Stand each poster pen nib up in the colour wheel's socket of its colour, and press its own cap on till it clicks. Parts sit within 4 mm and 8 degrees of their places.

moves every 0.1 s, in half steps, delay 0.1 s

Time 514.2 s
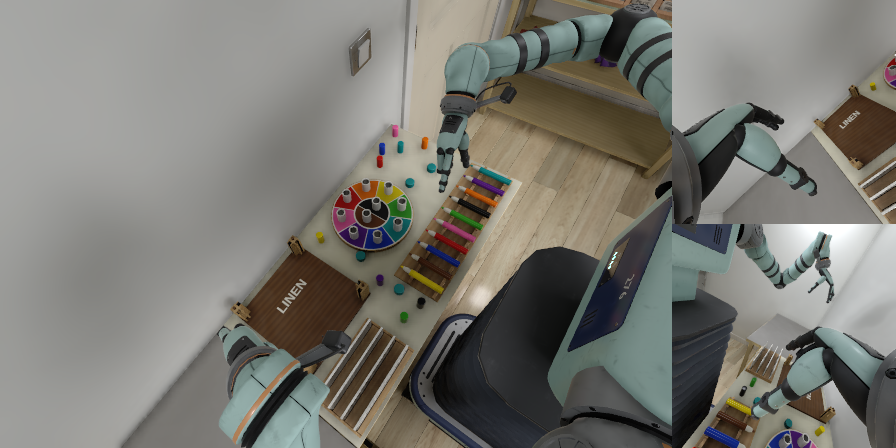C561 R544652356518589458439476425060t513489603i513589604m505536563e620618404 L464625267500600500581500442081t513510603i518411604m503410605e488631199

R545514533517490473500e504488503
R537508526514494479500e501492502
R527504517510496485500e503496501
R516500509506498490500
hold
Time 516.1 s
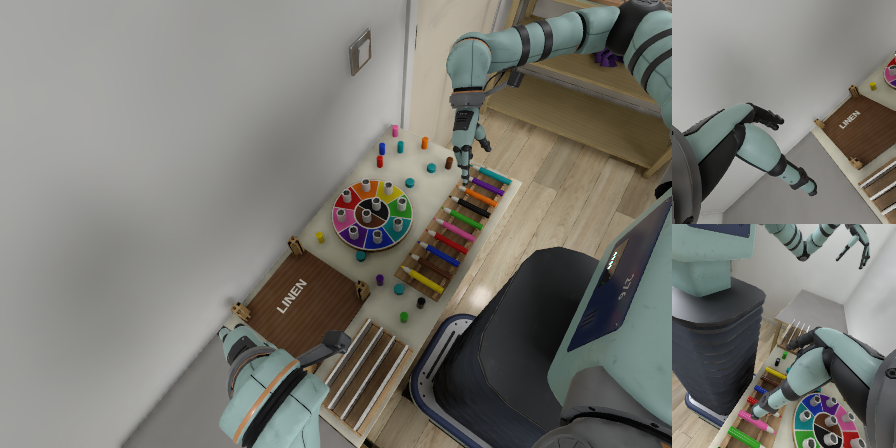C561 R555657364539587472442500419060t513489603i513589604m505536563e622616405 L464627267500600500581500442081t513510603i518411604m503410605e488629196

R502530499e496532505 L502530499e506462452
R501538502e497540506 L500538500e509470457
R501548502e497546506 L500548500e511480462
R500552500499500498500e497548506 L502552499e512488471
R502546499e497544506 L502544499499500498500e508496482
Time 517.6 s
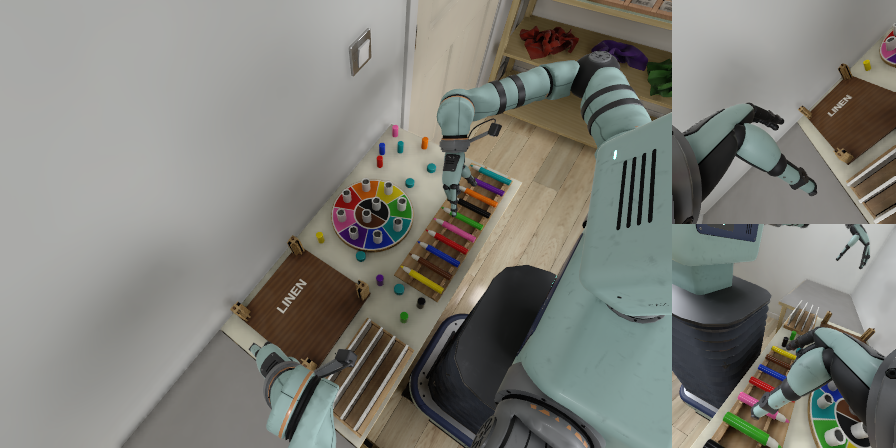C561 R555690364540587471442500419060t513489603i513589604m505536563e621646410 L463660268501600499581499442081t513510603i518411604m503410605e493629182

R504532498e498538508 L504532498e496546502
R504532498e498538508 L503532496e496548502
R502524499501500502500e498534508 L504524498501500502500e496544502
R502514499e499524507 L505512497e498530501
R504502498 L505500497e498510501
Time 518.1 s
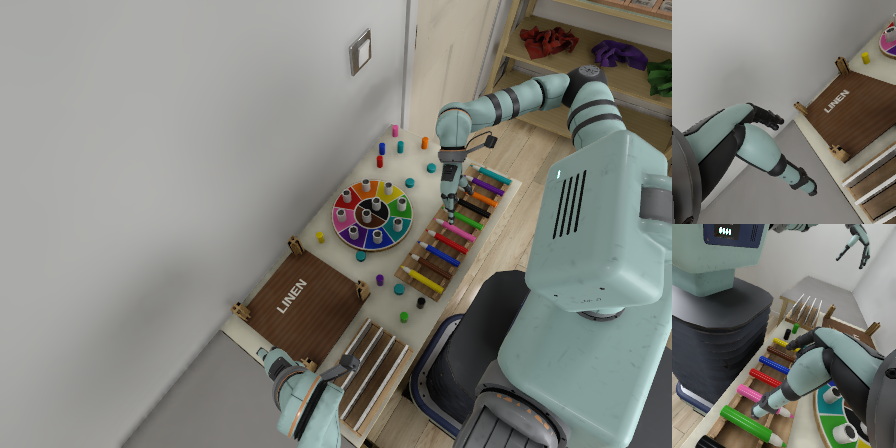C561 R555699364539587472442500419060t513489603i513589604m505536563e621657412 L463669267500600500581500442081t513510603i518411604m503410605e492644182

Le500494500
hold
hold
hold
R500510500t500503501i500497501
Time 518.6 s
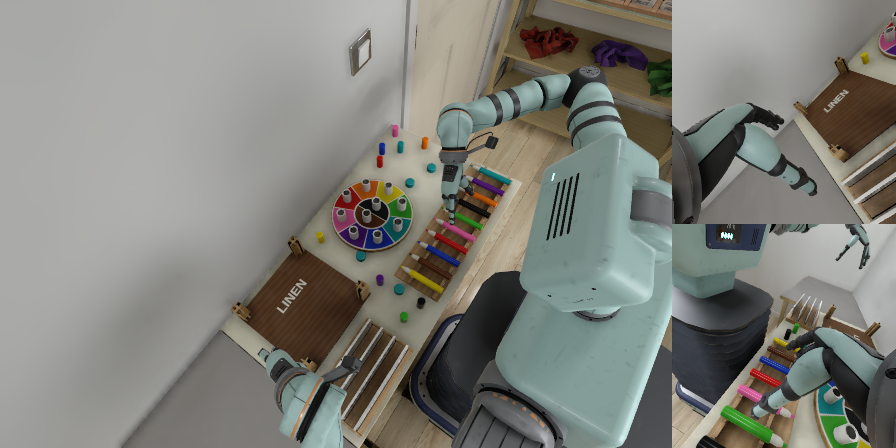C561 R555698364539587472442500419060t513489603i513589604m505536563e621657412 L464668267500600500581500442081t513510603i518411604m503410605e492644182

R502524499t500508501i500492501
R502546499t500511501i500489501
R503562501t500512500i500488500
R503570501t500511500i500488500
R502568499t500512500i500487500
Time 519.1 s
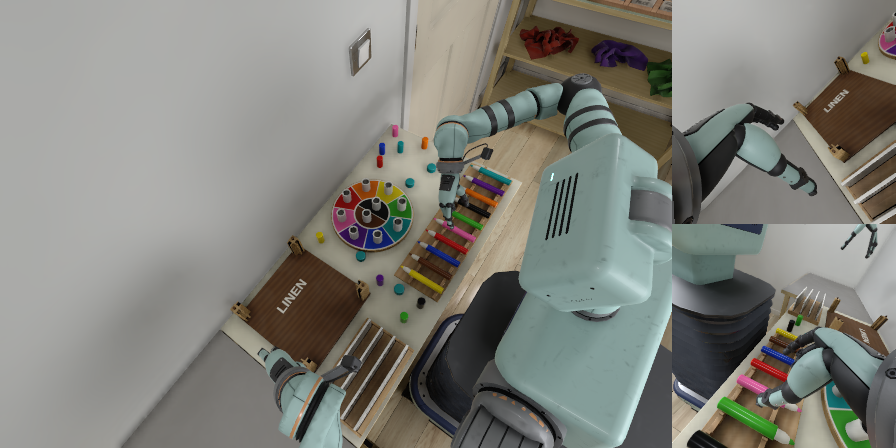C561 R555710364540587471442500419041t513502605i513575605m505536563e620662412 L464669267500600500581500442081t513510603i518411604m503410605e492644182

R502554499t500503500i500498500
R502534499t500510499i500492499m500500499
R502516499t500501500i500498500m500501500
Rt500504500i500496500m500501500
Rt500502500i500497500m500500501
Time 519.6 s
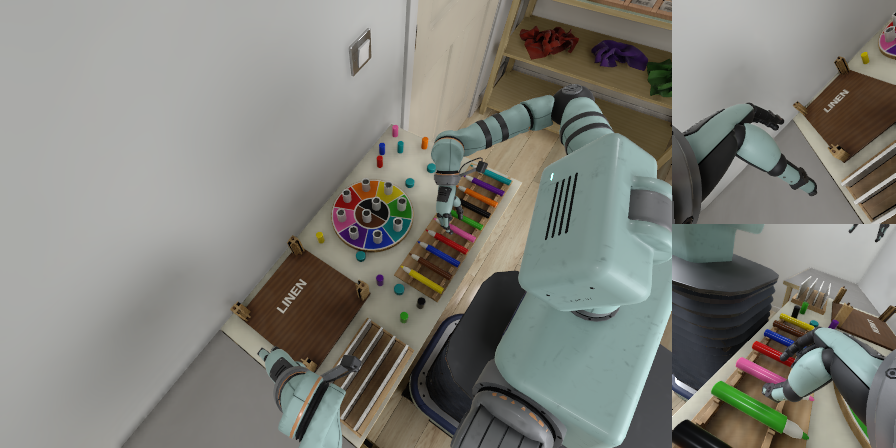C561 R555721364540587471442500419026t513512604i513565605m505537562e619668411 L464669267500600500581500442081t513510603i518411604m503410605e492644182

Rt501514498i501486498m500500498
Rt500501500i500499500m500499500
Rt500506500i500496500
Rt499496501i499507501m500500501
hold
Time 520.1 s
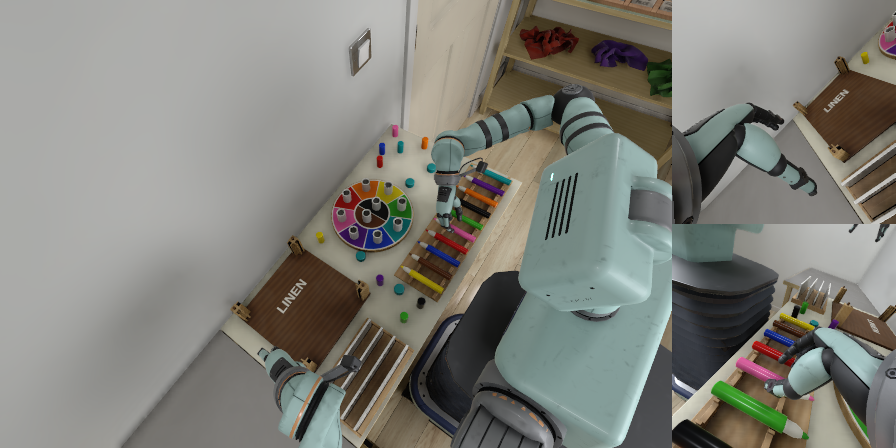C561 R555721364539587472442500419016t513519604i513559605m505536562e619668411 L464669267500600500581500442081t513510603i518411604m503410605e492644182

hold
hold
R502518499t500504500i500497500
R502534499t500506500i500495500
R500526500t500506500i500495500
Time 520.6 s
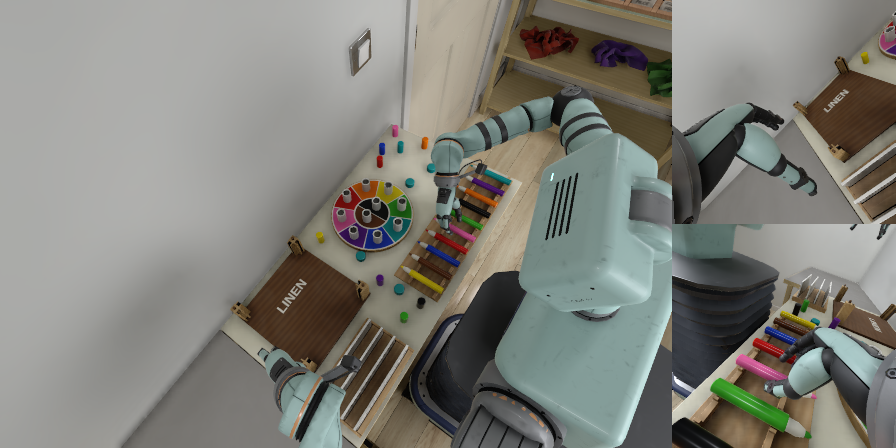C561 R555725364540587471442500419017t513519605i513561605m505537562e619670410 L464669267500600500581500442081t513510603i518411604m503410605e492644182

R503510501t500505500i500495500
Rt500505500i500495500
R502498499t500504500i500495500
Rt500505500i500495500
Rt500505500i500495500
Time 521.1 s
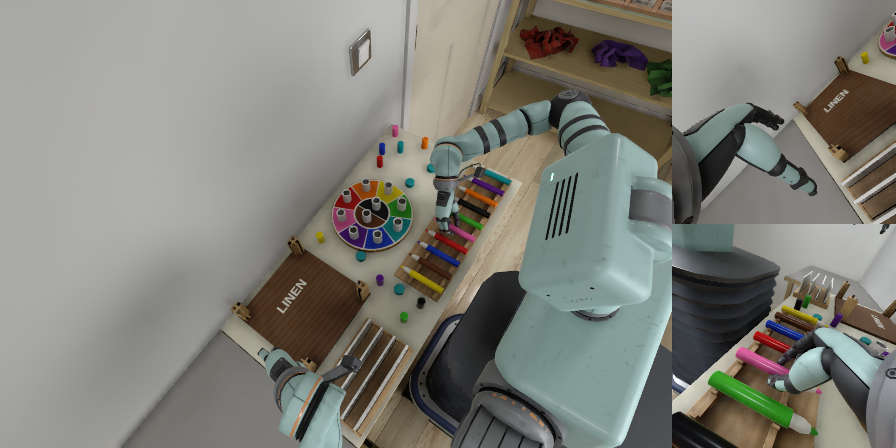C561 R555727365540587472442500419007t513526605i513554605m505537562e619671410 L464669267500600500581500442081t513510603i518411604m503410605e492644182

Rt500500499
Rt500504498i501495498
R502496499t500509497i501492497m500500497
R502492499t501513496i502490496
R500478500501498502500
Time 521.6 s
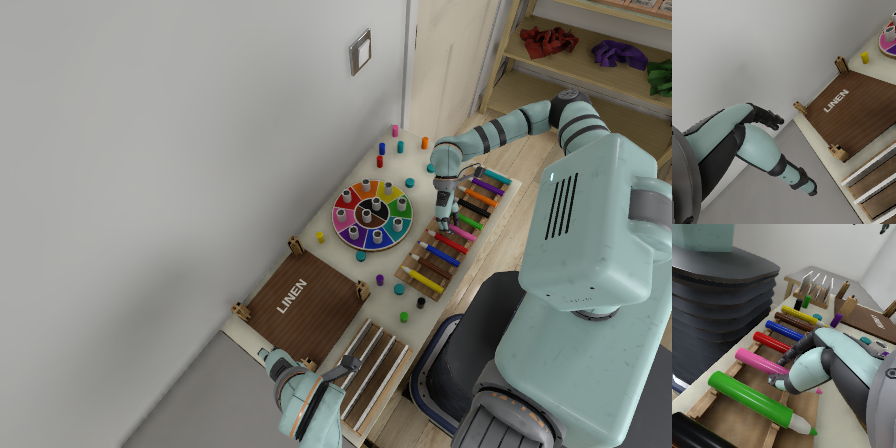C561 R555726365539587472442500419004t513527604i513552605m505537560e619671410 L464669267500600500581500442081t513510603i518411604m503410605e492644182

R497464499501498506500t501511497m500500497
R493446499502496512500
R487432500505492518500m500500497
R477424503507490526500
R469422505506488533500m500500497
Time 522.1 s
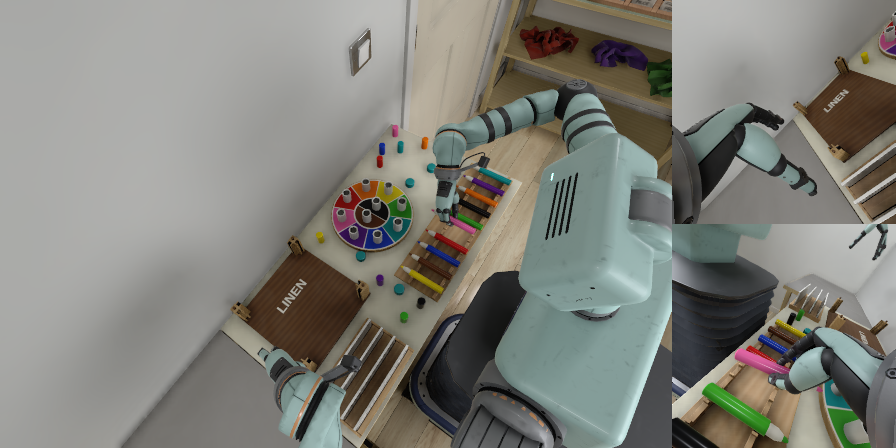C561 R551711365528593477447495416004t513527604i513552605m506537557e620663412 L464669267500600500581500442081t513510603i518411604m503410605e492644182

R463424506507486535500
R457428505507486535500
R452434508507486535500t502511497m500500498
R447438508507486535500
R443442508507486535500
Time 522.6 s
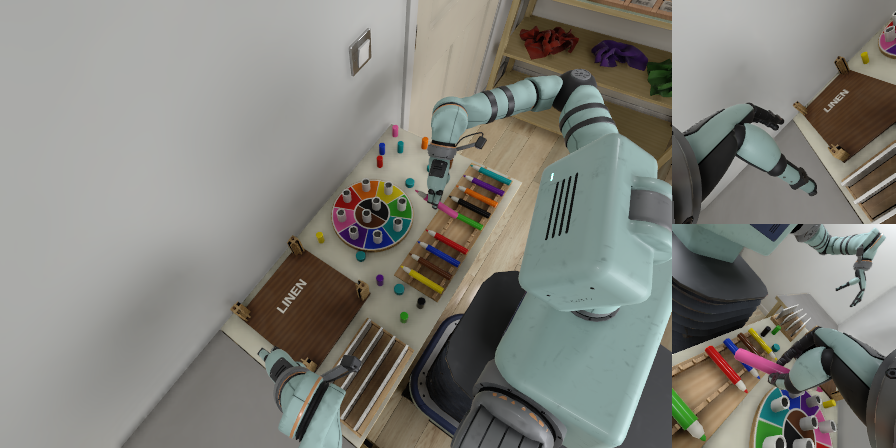C561 R537693368498599486462486408004t513528604i513552605m506537553e615658413 L464669267500600499581500442081t513510603i518411604m503410605e492644182

R439446510507488535500
R436454512507488535500
R434460513510486536500
R430466513510488536500
R427472512508488536500
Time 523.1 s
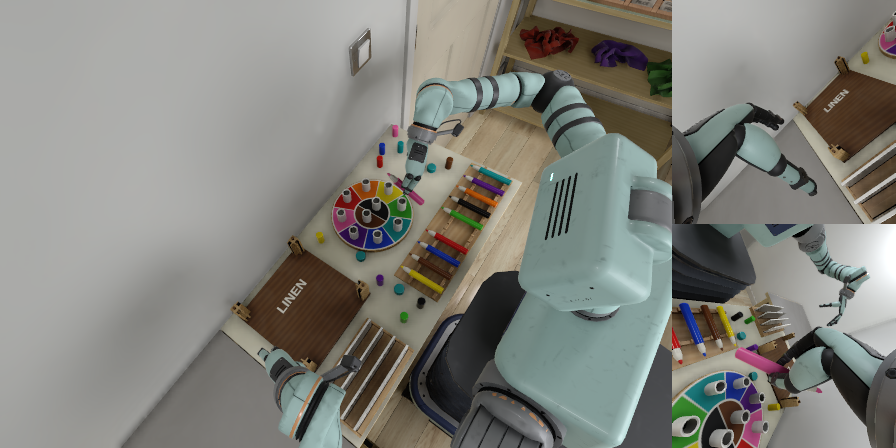C561 R520681371470595491478484404004t513528604i513552605m506537553e606659413 L464669267500600499581500442081t513510603i518411604m503410605e492644182

R425482513508486536500
R423490514508486536500
R423500514508488536500
R423510514509488534500
R428524514509488534500
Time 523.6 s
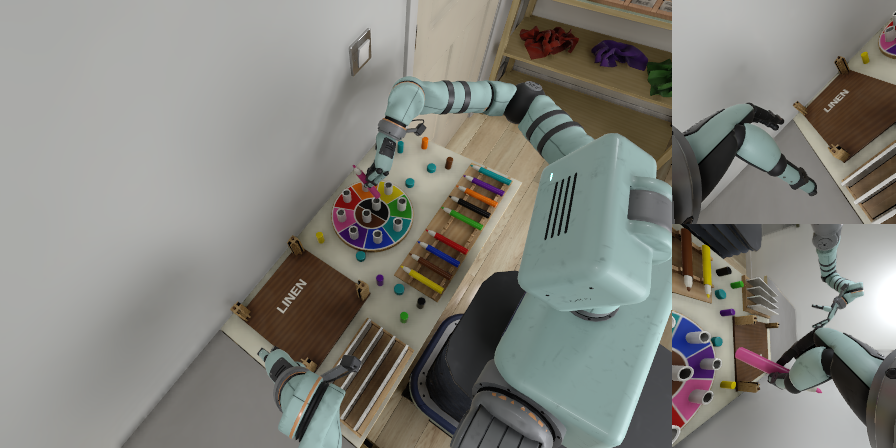C561 R494679375439579491498487401004t513528604i513552605m506537553e589665410 L464669267500600499581500442081t513510603i518411604m503410605e492644182

R434538513508488536500
R446556513508488536500
R460570510510488536500
R478576505508490532500
R492574502507492526500
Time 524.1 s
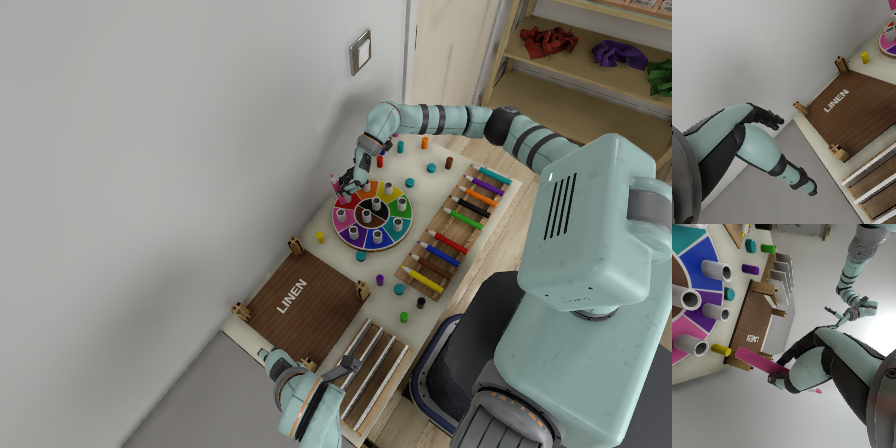C561 R480694377418556487513496401004t513528604i513552605m506537553e583678404 L463669267500600500581500442081t513510603i518411604m503410605e492644182

R500556500505494518500
R503538501503496510500
R503518501
hold
hold
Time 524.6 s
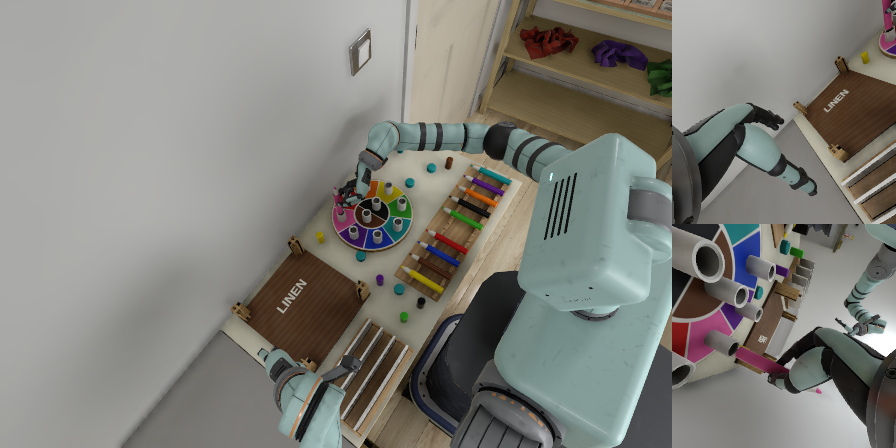C561 R479704378414549486516500401004t513528604i513552605m506537553e584684402 L464669267500600500581500442081t513510603i518411604m503410605e492644182

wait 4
R503498501
R505502502
R504504500
R504506500
R504508500
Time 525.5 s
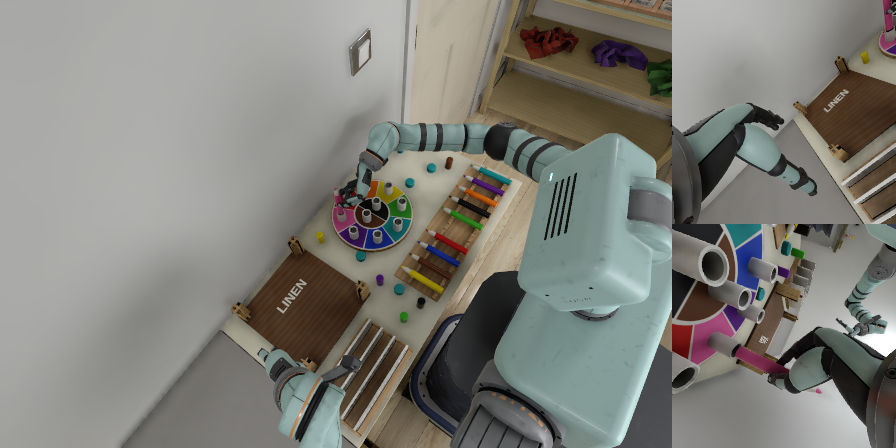C561 R479705378414549486516500401004t513528604i513552605m506537553e584685402 L464669267500600500581500442081t513510603i518411604m503410605e492644182

R502508499
R502508499
R502508499
R502508499
R503508501502500499500
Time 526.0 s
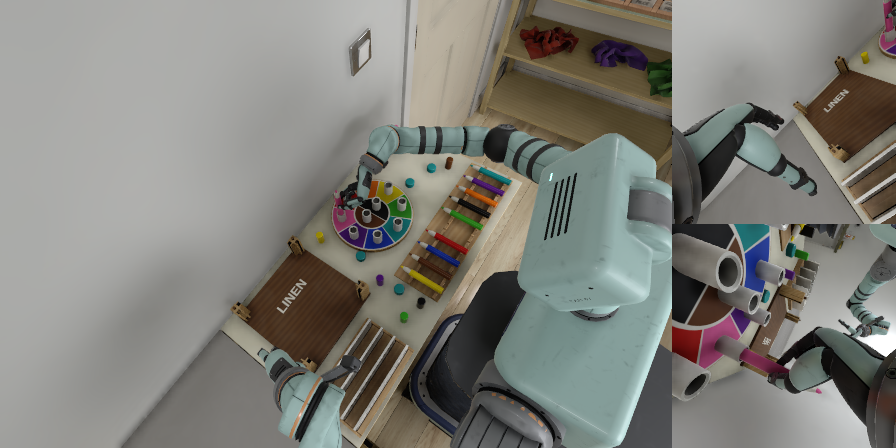C561 R479708378414549486516500401004t513528604i513552605m506537553e584686401 L463669267500600500581500442081t513510603i518411604m503410605e492644182

R504508500
R504508498
R502508499
R502508499
R502508499
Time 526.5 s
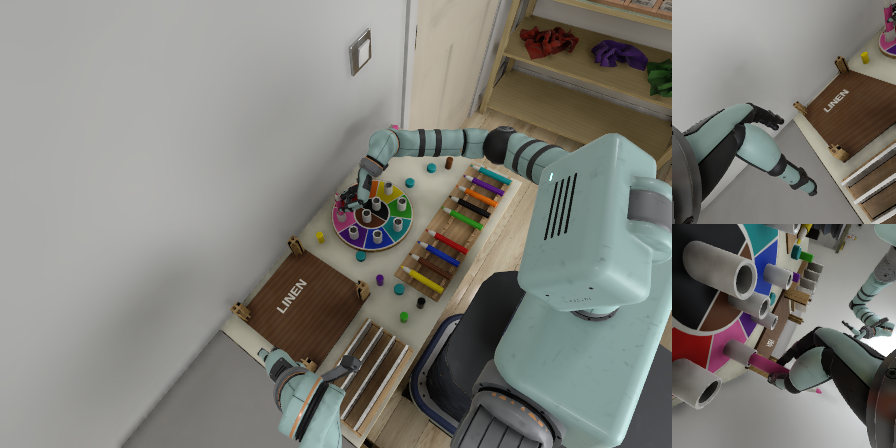C561 R479711378414549486516501401004t513528604i513552605m506537553e584687400 L464669267500600500581500442081t513510603i518411604m503410605e492644182

R503506501
R503506501
R503508501
R502508499
hold
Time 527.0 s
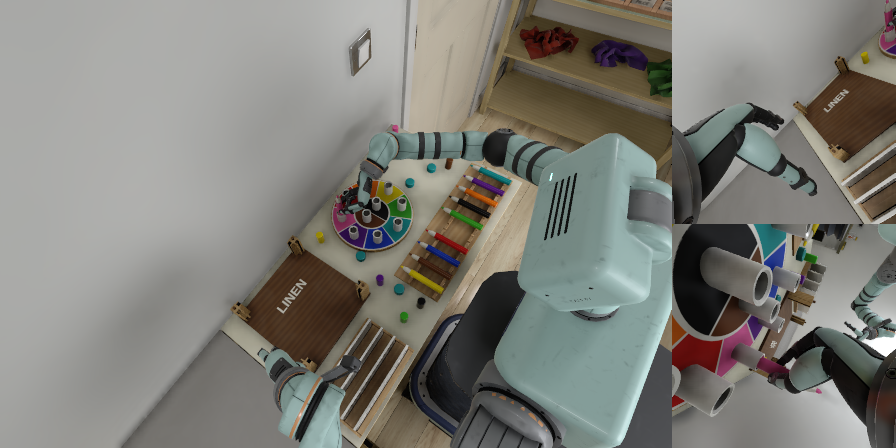C561 R479714378414549486516501401004t513528604i513552605m506537553e584688400 L464669267500600500581500442081t513510603i518411604m503410605e492644182

hold
Rt501510497i501491497m500501499
Rt500505499i500495499m500501500
R503494501t500499500i501500500m500499500
Ri500501500m500499501
R504494500t500498500i500502500
